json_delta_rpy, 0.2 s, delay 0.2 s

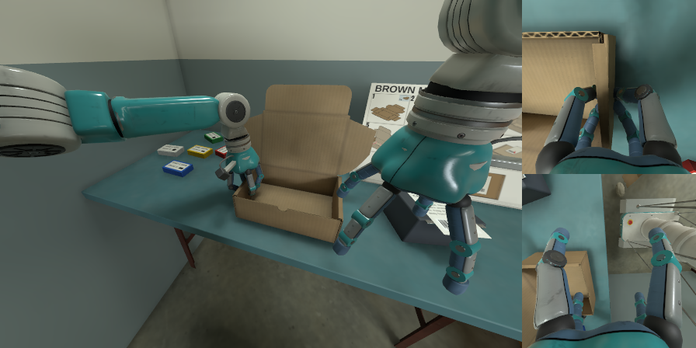R 352 -66 937, 0 1 -100, -69 72 1, 126, tips 0 -73 123, 73 0 123, 0 72 123, -72 0 123. L 492 192 810, -1 -16 -99, -71 70 -11, 11, tips 0 14 120, 11 0 120, 0 -10 120, -16 0 120. Base. Head 21 35. Camera 159 31 1118, 77 29 -57, 35 -94 0

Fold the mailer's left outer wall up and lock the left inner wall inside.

{"left": {"position": {"x": 16.7, "y": -0.4, "z": -0.2}, "grip": 0.00, "middle": {"middle_x": 0.0, "middle_y": -0.5, "middle_z": 0.9}}}
